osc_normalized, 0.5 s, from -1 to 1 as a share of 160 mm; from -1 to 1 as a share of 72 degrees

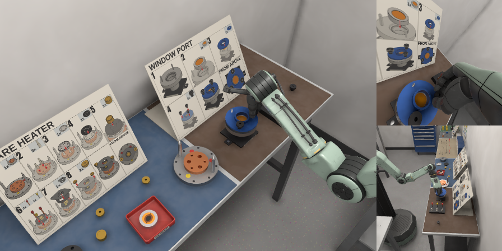R 688 53 991, 0 0 -100, 60 -80 0, 17, tips 19 38 148, 30 72 149, 8 76 149, -13 51 67. Camera 90 686 1899, 55 -34 -76, -53 -85 0

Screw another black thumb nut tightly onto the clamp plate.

[-0.004, 0.001, -0.003, -0.004, 0.004, -0.054, 0.61, -0.011, -0.104, 0.026, 0.001, 0.047, 0.003, 0.001, 0.060, 0.010, 0.000, 0.000, 0.000]
